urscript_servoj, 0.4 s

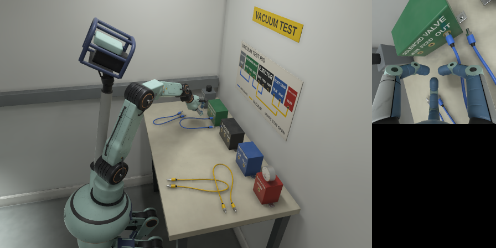R joints -41 11 93 -32 28 -148, 533 373 89, 58 31 -75, -66 -35 -66, 19, tips 0 -18 133, 15 9 132, -15 9 132. Torso joints 58. Base. Camera 79 -973 911, 22 81 -55, 97 -24 2
servoj([-0.7098, 0.1864, 1.6159, -0.5593, 0.4896, -2.5844])
rq_move(220)
set_thumb([0.000, -0.018, 0.133])
set_index([0.015, 0.009, 0.132])
set_middle([-0.015, 0.009, 0.132])
set_torso([0.058])
set_base([0.000, 0.000, 0.0000])

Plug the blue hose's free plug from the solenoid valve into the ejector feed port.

servoj([-0.6898, 0.1461, 1.6709, -0.4213, 0.4370, -2.7878])
set_index([0.016, 0.009, 0.132])
set_middle([-0.016, 0.009, 0.132])
